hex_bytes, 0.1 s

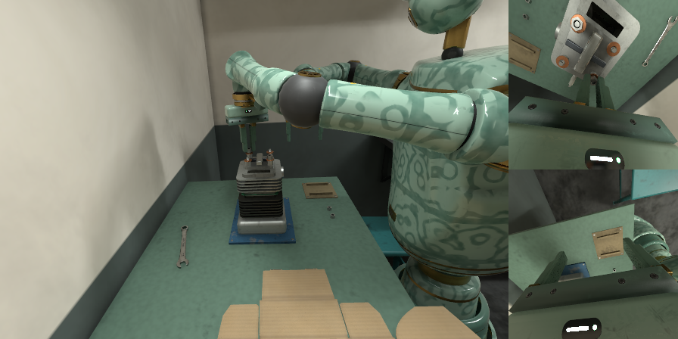R 171 277 959, 0 100 0, 100 0 -4, 104. L -29 232 733, 0 100 0, -96 0 -27, 12. Base. Camera 458, -2 38 92, 100 6 0

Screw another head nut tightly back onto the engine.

8008008008008008000E77F98077FA801803AC3FFB800800800
